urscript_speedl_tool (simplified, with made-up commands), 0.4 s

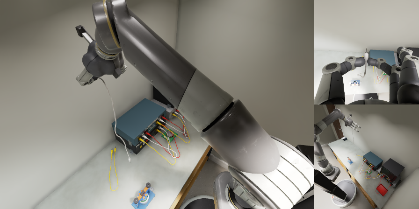R -214 295 486, -47 73 49, 64 -10 76, 4, tips 0 -16 158, 30 94 177, 0 11 161, -30 93 177. Base. Camera 1017, 0 67 75, 100 1 0

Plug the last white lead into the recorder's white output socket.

speedl(in_tool([0.000, 0.000, 0.000, 0.00, 0.00, 0.00]), a=5)
rq_move(255)
set_thumb([0.000, 0.000, 0.000])
set_index([0.000, 0.000, 0.000])
set_middle([0.000, 0.000, 0.000])
set_ring([0.000, 0.000, 0.000])
set_base([0.000, 0.000, 0.000])
